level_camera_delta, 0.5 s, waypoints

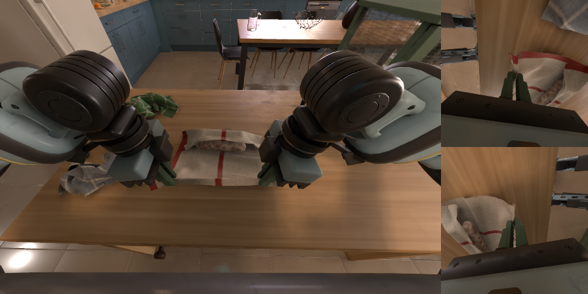R 97 293 156, -21 98 0, 0 0 -100, 6. L -114 294 158, 20 98 -1, 0 1 100, 8. Base. Head 0 50. Camera 1192, 0 76 64, 100 0 0

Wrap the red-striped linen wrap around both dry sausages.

R502444548500500500501 L503444548500500500501 B500500500
